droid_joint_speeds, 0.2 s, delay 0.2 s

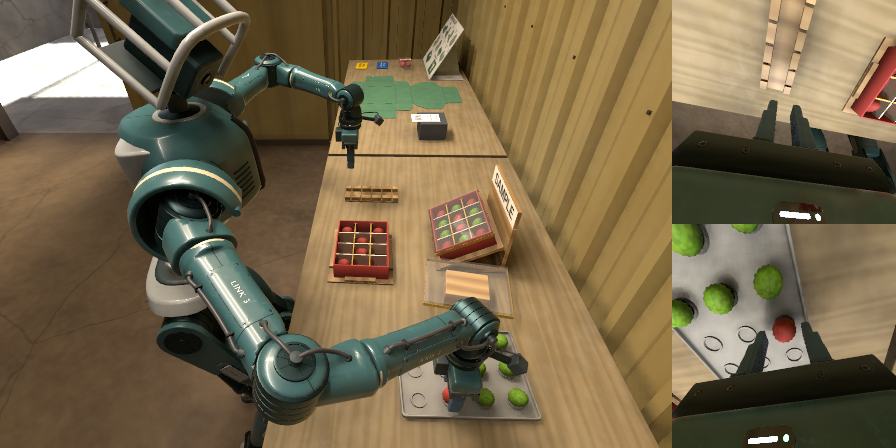R joints 66 64 -78 83 81 -79 34, 473 -421 37, -1 0 -100, -26 -97 1, 47. L joints 97 65 -101 111 -89 84 -148, 419 297 140, -1 -1 -100, -24 -97 1, 20. Torso joints 412. Base. Camera 224 -758 746, 10 78 -62, 99 -16 -4

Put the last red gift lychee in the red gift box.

[0.00, 0.00, 0.00, 0.00, 0.00, 0.00, 0.00, 0.74, 0.00, 0.00, 0.00, 0.00, 0.00, 0.00, 0.00, 0.82, 0.000, 0.000, 0.000, 0.00]
